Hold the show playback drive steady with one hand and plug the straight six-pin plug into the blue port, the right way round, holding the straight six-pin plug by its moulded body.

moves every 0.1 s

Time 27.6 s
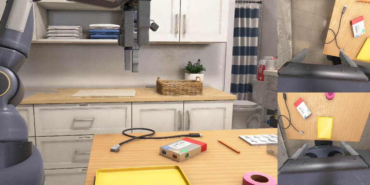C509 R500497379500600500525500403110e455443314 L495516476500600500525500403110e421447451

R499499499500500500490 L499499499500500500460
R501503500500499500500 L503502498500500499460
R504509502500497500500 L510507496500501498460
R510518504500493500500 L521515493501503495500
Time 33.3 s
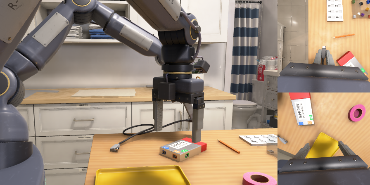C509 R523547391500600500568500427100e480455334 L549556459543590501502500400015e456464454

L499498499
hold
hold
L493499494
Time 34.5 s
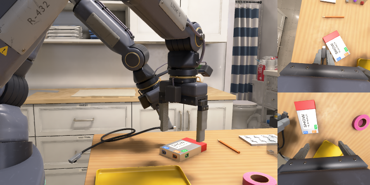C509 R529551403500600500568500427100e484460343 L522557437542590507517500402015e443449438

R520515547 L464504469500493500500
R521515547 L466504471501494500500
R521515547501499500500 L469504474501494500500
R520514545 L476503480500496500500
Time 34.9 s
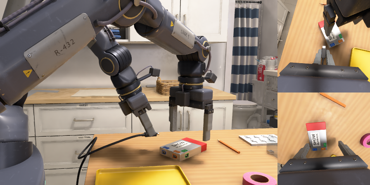C509 R537558422499600500568501427100e491476360 L509558426542590512526500403015e436445425

R518513542 L484502486500497500500
R514510532 L492501493
R510507523
R505502511
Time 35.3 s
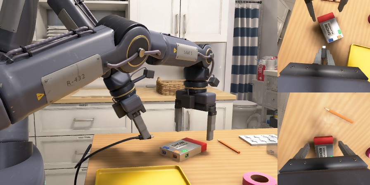C509 R543561434499600500568501427100e493496373 L506559423542590512528500404015e435444420

hold
hold
hold
hold
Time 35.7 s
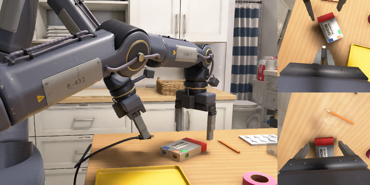C509 R543562435500600500568501427100e492498375 L506559423542590512527500404015e435444420

hold
hold
R499500499
hold
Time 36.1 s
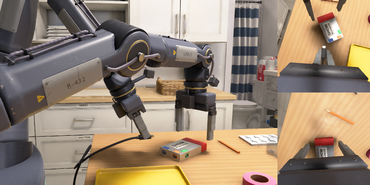C509 R543562435500600500568501427100e493498375 L506559423542590512527500404015e435444420

hold
hold
hold
hold
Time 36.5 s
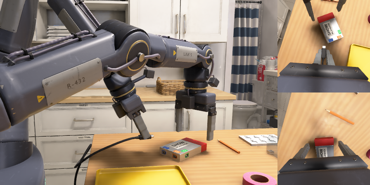C509 R543562435500600500568501427100e493498375 L507559423542590512527500404015e435444420

hold
hold
hold
hold
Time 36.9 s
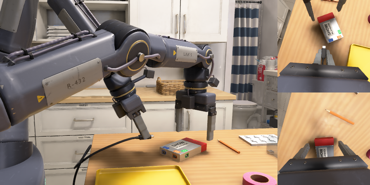C509 R543562435500600500568501427100e493498375 L507559423542590512527500404015e435444420

hold
hold
hold
hold
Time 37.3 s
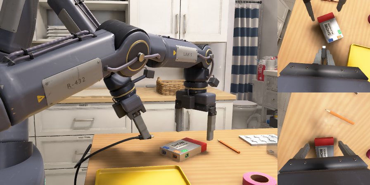C509 R543562435500600500568501427100e493498375 L507559423542590512527500404015e435444420

hold
R500504499
R500509498500501499500
R500516498
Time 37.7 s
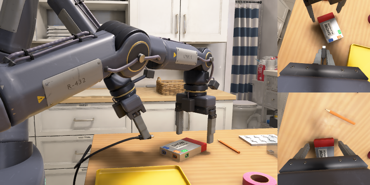C509 R543564435500600500568500426100e493498375 L507559423542590512527500404015e435444420

R500518498
R499518499
R499512499
R499506499
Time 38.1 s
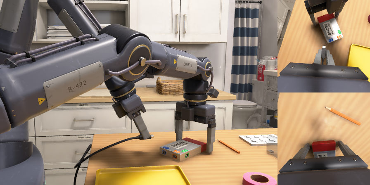C509 R543571435500600500568500426100e493500375 L507559423542590512527500404015e435444420

R500502499500501500500
hold
R499499499500500500460
R499498499500500500460
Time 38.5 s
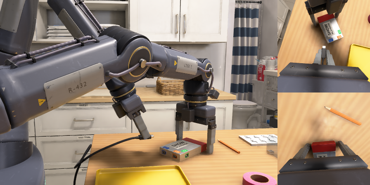C509 R543571435500600500567500426100e493501375 L507559423542590512527500404015e435444420

R499498499500500500460
hold
R499500499500500500460
R499499499500500500460
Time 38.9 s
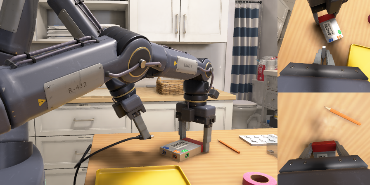C509 R543571435500600500567500426075e493501375 L506559423542590512527500404015e435444420

R499499498500500500490
R499499498500500500490
R499499498500500500490
R500499498500502500500 L499502499
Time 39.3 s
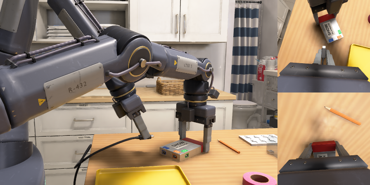C509 R543571434500600500567500426075e494501375 L507559423542590512527500404015e435444420

R501499497500506500500 L499505499
R502499495500511500500 L499506499
R503499493500515500500 L499506499
R503499491500517500500 L500507499
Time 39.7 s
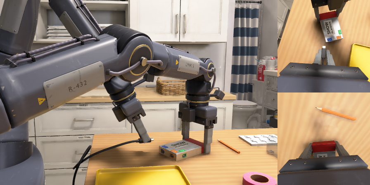C509 R545571433500600500554500416075e494500374 L506562423542590512527500404015e437444418

R503499491500518500500 L501508499
R502499491500518499500 L501509500
R502499492500517499500 L502508500
R501499494500513500500 L502508500
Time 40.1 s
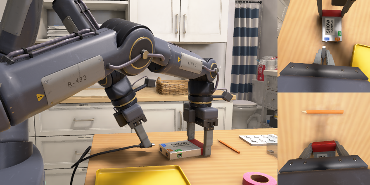C509 R546571429500600500532500405075e495497372 L507566424542590512528500404015e441446415

R501500496500509500500 L502507500
L501505500
L501502500
L502501500
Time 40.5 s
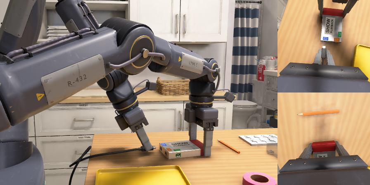C509 R546571429500600500526500404075e495497372 L508568424542590512528500404015e444447414

L502501500
hold
hold
L499500499
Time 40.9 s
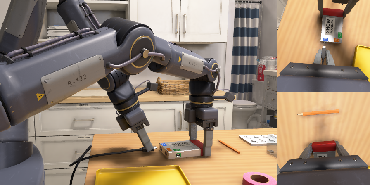C509 R546571429500600500526500404075e495497372 L509568424542590512528500404015e445448414

hold
hold
hold
hold
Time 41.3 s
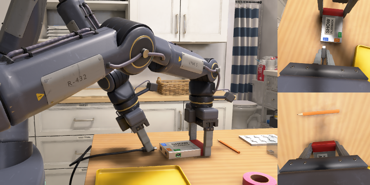C509 R546571429500600500527500404075e495497372 L509568424542590512527500404015e445448413

hold
hold
hold
hold
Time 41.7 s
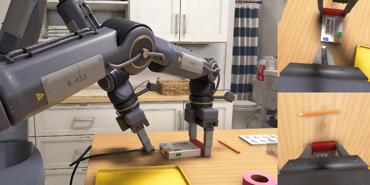C509 R546571429500600500527500404075e495497372 L509568424542590512527500404015e445448413

hold
hold
hold
hold
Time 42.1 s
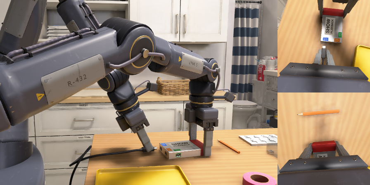C509 R546571429500600500527500404075e495497372 L509568424542590512527500404015e445448413

hold
hold
hold
hold
hold
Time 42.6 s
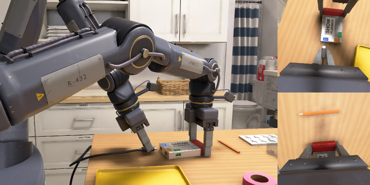C509 R546571429500600500527500404075e495497372 L509568424542590512527500404015e445448413

hold
hold
hold
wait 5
L501499499
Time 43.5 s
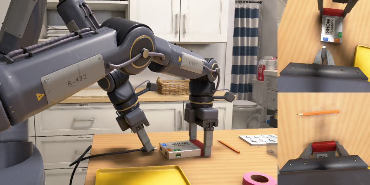C509 R546571429500600500527500404075e495497372 L509568424542590512527500404015e445448413

L503500499499500500500
L505501499
L506500500
L505499500500501500500
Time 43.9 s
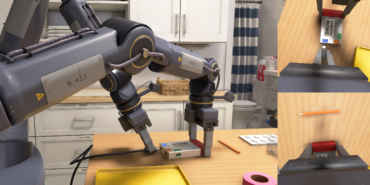C509 R546571429500600500527500404075e495497371 L511569424541590511527499404015e446448415

R498500499 L505499501
L504499501500500499500
R496500499 L505499500
R495500499499500501500 L505499500500500498500
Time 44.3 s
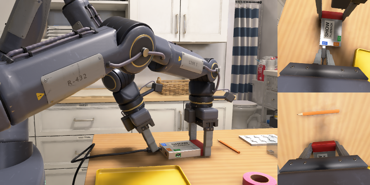C509 R546571429500600500526500404075e495496371 L512569424542590511527499404015e447449416

R494501499499500502500 L507498501
R492501499 L508498501500500497500
R491502499499499503500 L510498501
R490502499 L511498502
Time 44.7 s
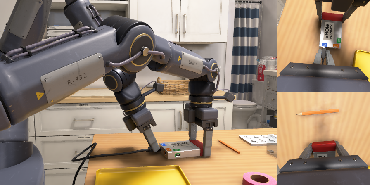C509 R546571429500600500526500403075e495496371 L513569425542590511527499404015e448449417

L510498501501500497500
R490502499
R491502499 L508498501
R494501500499499502500 L506498500500500498500
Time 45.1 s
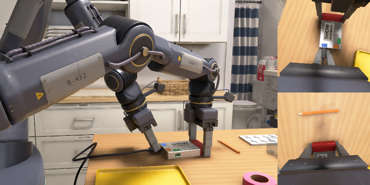C509 R546571429500600500526500403075e495496371 L514569425542590511527500404015e448449417

R496500500499499501500 L503498500500500499500
R499500500500500500500 L500499500500500499500
R500499499 L498499499500500500500
R501499499500500499500
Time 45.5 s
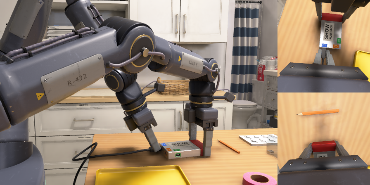C509 R546571429500600500526500403075e495497371 L514569425542590511527499404015e448449417

L497499499
hold
hold
hold
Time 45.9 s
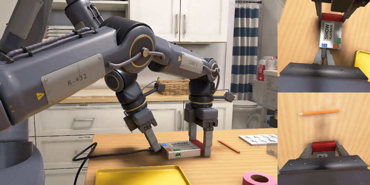C509 R546571429500600500526500404075e495496371 L514569425542590511527499404015e448449417

L498500499
R500499499500500500525 L499500499500500500517
hold
R499499499
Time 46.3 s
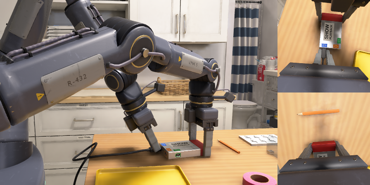C509 R546571429500600500526500404083e495497371 L514569425542590511527499404015e448449417

hold
hold
L500499500
L500498500
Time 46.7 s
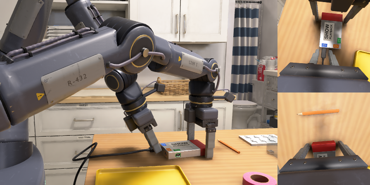C509 R546571429500600500526500404100e495497371 L514569425541590511527499404032e448449417

R499496499 L499493499
R499491499 L496487498
R498481498 L491475499e475489520
R497474495 L486464500
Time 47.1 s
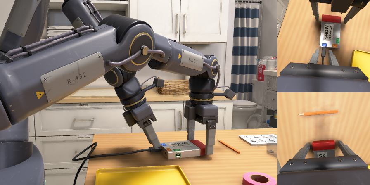C509 R546568429500600500526500404100e494495371 L513564425541590511527499404032e443447421

R495467490 L480455502
R492463485 L476455503
R490463480 L479464502
R490466479 L485476502
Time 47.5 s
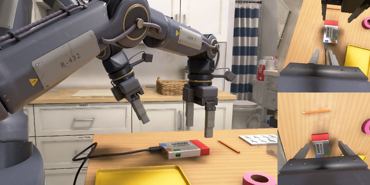C509 R543554423500600500526500404100e492483365 L504547426542590511527499404032e423442433

R492475483 L493488500
R494483489
hold
R498496498
